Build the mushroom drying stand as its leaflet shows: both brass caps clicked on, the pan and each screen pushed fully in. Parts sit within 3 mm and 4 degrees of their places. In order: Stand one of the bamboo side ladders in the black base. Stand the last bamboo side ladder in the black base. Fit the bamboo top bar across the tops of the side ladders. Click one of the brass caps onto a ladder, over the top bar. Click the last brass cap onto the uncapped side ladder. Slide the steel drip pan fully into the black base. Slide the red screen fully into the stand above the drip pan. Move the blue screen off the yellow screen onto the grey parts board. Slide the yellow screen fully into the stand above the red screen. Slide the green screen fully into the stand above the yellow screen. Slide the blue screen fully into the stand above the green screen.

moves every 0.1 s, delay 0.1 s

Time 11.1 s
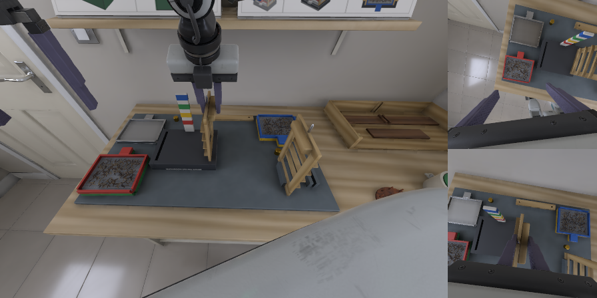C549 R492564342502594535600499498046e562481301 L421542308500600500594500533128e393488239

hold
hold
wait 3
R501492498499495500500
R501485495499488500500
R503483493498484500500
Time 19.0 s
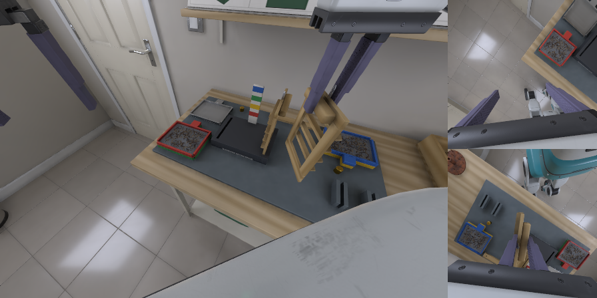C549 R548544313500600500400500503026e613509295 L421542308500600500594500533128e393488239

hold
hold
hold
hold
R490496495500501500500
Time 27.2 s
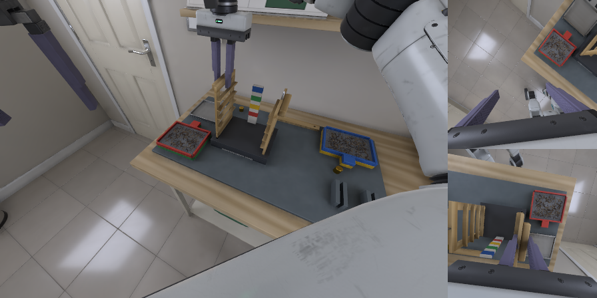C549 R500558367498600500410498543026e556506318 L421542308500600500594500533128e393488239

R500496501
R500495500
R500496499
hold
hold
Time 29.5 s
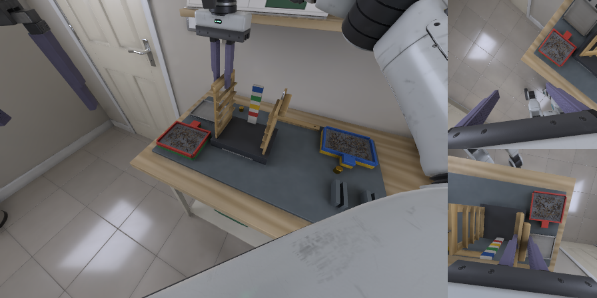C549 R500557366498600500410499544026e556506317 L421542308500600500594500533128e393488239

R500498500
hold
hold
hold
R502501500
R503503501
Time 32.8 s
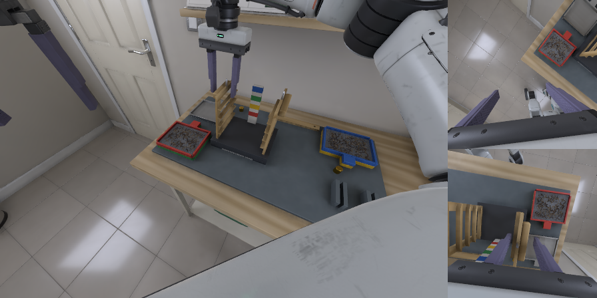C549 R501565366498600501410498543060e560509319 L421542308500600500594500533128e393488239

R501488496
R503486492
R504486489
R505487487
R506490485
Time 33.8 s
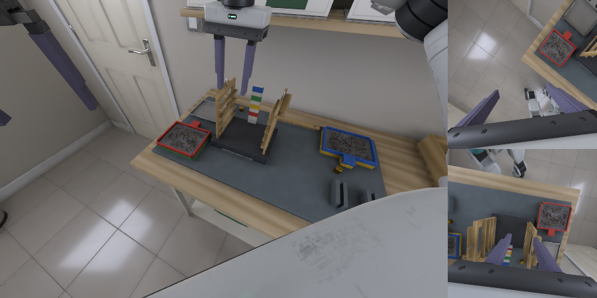C549 R509553346498600502410497543060e577502313 L421542308500600500594500533128e393488239

R531504447498501500500e545502485
R534513448496505501500e546509484
R536521452494510502500e547516483
R538530458492515503500e549524480
R539537467491520505500e551532474
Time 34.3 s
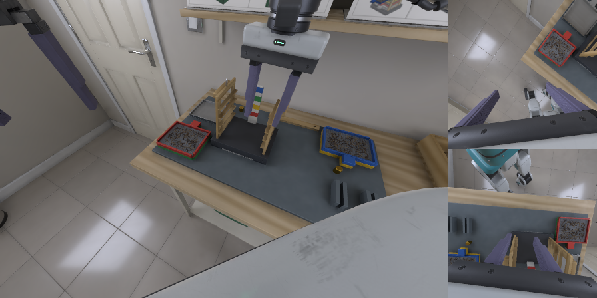C549 R528562319494600496417497556060e604509304 L421542308500600500594500533128e393488239

R539542480489525508500
R537545494488529510500
R534544511489532513500
R531540526490534514500
R529533540492534515500
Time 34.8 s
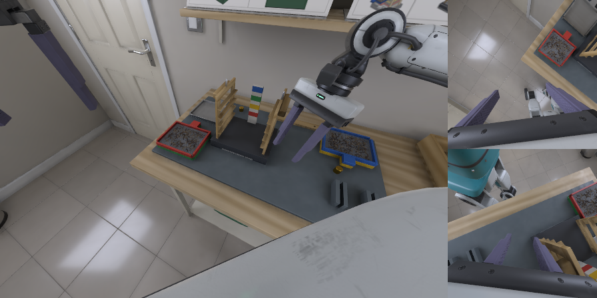C549 R547585319467593487461499592060e628531281 L421542308500600500594500533128e393488239

R528526549496532515500
R528520555498530514500
R527514558500527513500
R528509559501524511500
R530505560502522510500
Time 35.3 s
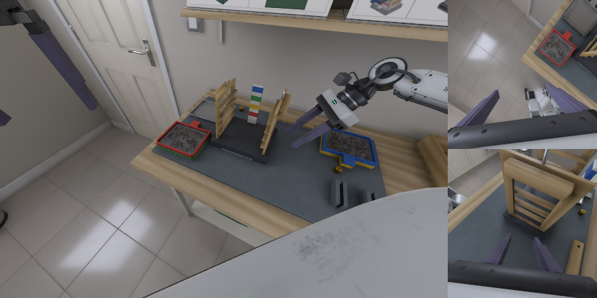C549 R563595349441580508515501599060e631536274 L421542308500600500594500533128e393488239

R532501559503519509500
R532498557504517507500
R529496550503513505500
R525496541503509504500e488495521
R518497529502505502500e489495517
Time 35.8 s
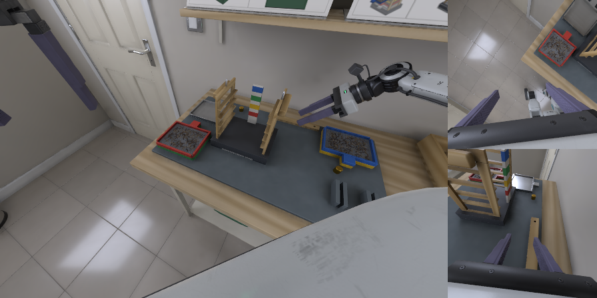C549 R581596377436571529542501591060e627534283 L421542308500600500594500533128e393488239

R511498519502502501500e491497513
R504498510e495498506
R500499503
hold
hold
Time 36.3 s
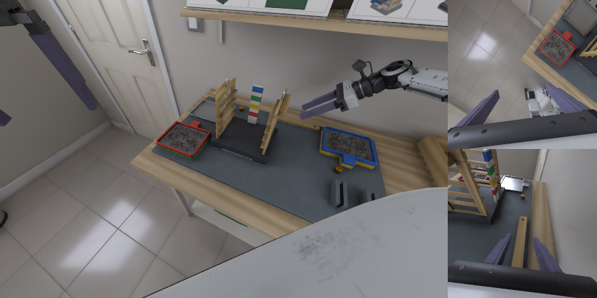C549 R583595382436570531543500590060e625533287 L421542308500600500594500533128e393488239

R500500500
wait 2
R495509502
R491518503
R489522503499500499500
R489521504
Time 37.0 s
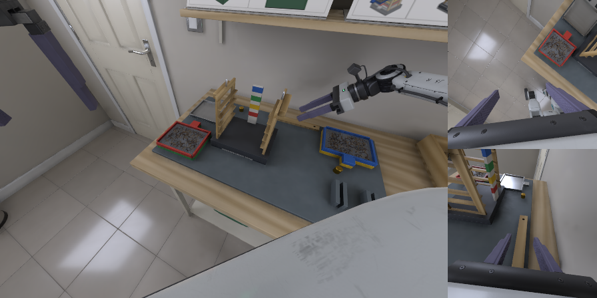C549 R581600382436571531543500590060e623534289 L421542308500600500594500533128e393488239

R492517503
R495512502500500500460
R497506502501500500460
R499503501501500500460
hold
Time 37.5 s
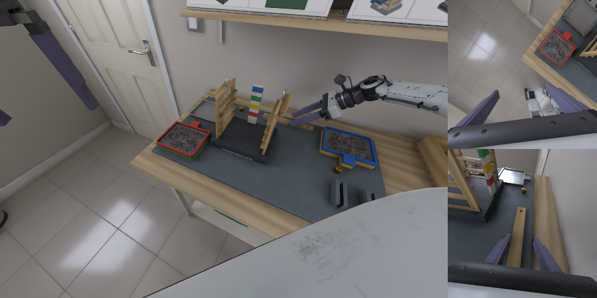C549 R577607384437571531543500590055e622535292 L421542308500600500594500533128e393488239

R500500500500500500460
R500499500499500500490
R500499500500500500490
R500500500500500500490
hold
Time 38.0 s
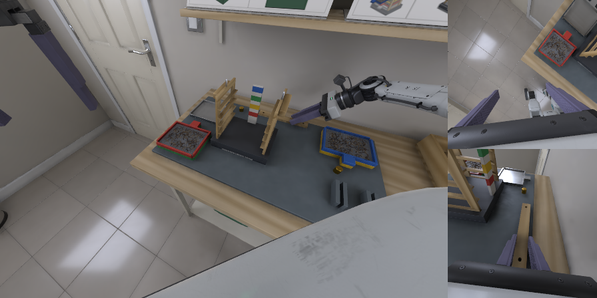C549 R577607384437571531543500590031e621535292 L421542308500600500594500533128e393488239

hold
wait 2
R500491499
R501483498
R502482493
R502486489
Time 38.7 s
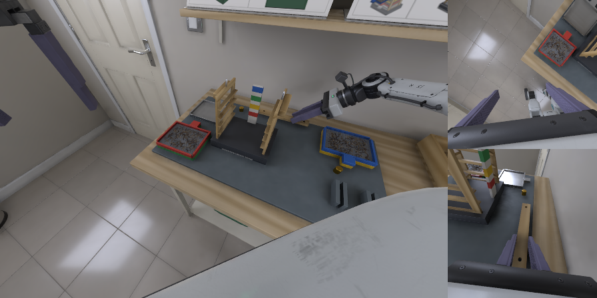C549 R578602383437571531543500590031e623534289 L421542308500600500594500533128e393488239

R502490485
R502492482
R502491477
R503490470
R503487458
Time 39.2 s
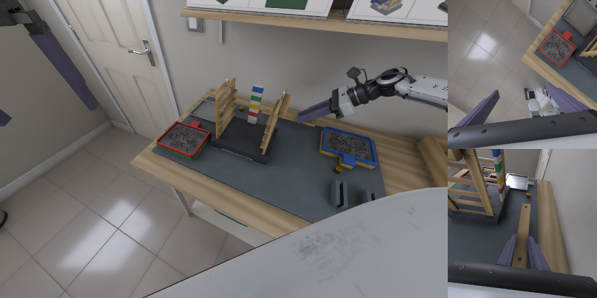C549 R579597373437571531544500590031e630536276 L421542308500600500594500533128e393488239

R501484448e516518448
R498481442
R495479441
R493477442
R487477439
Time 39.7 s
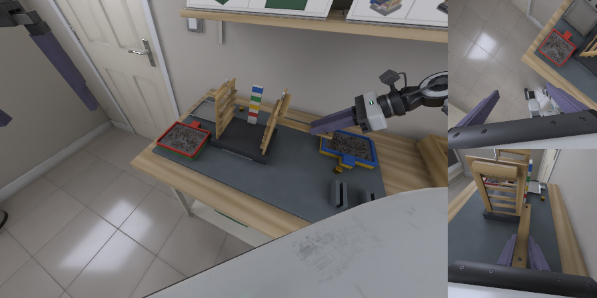C550 R579587344438571534547498588033e636545245 L421542308500600500594500533128e393488239

R481473441498496501490e496510460
R477469449499497501479e494510470
R479474466
R489487486
hold
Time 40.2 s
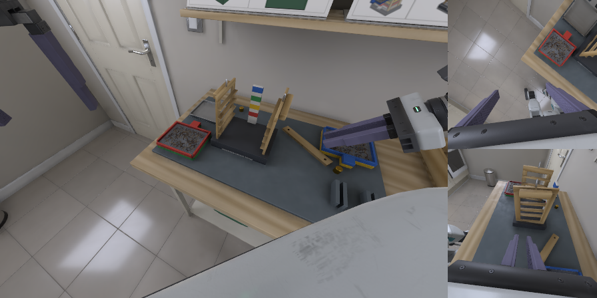C549 R570573319438571532545499589004e634549230 L421542308500600500594500533128e393488239

hold
R506507512499505497540
R513515526497513494540
R520524540492523490540
R525530547488531487540e507478540
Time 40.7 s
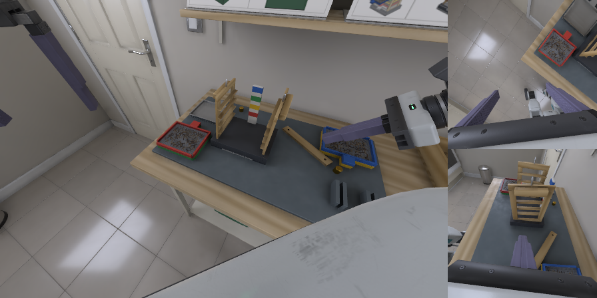C549 R573578327447576536556500583019e636543237 L421542308500600500594500533128e393488239

R522533544488531488529e503481548
R516532537489527490500e500486546
R510526524493519494500
R505518513496511497500
R502509505
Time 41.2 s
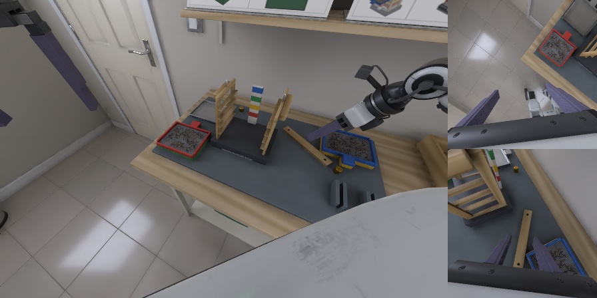C550 R582594346478590537587501549059e636537257 L421543308500600500594500533128e393488239

R500502502500501499500
hold
hold
hold
R499510502
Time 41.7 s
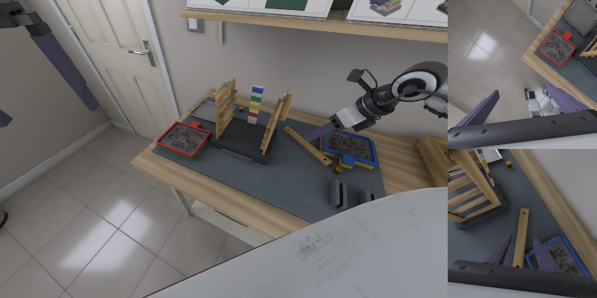C549 R582595347480591537588500547059e636537258 L421543308500600500594500533128e393488239

R497520504
R497523505500499500500
R497522505
R497518503
R498512502500500500460
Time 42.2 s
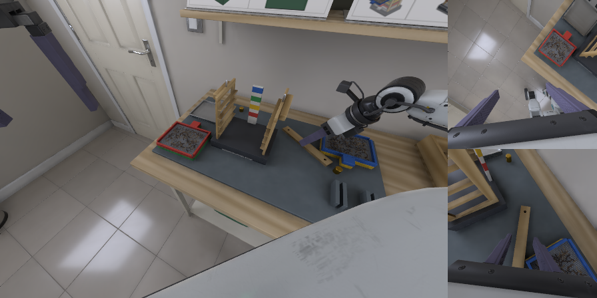C549 R581605349480591537588500548059e635536261 L421543308500600500594500533128e393488239

R499506502500500500460
R500503501501500500460
R500501500
R500500500500500500460
R500500500500500500490
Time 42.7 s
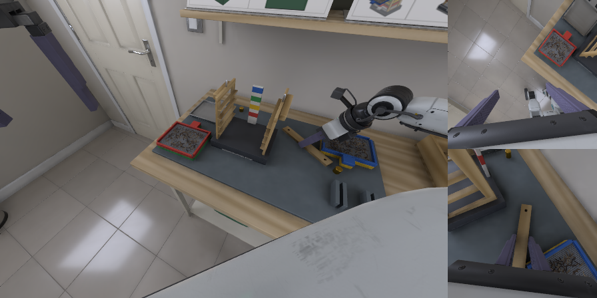C549 R580608350480590538588500548031e635536262 L421542308500600500594500533128e393488239

R500500500500500500490
R500500500500500500490
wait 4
R500488500
R499475500
R497460500
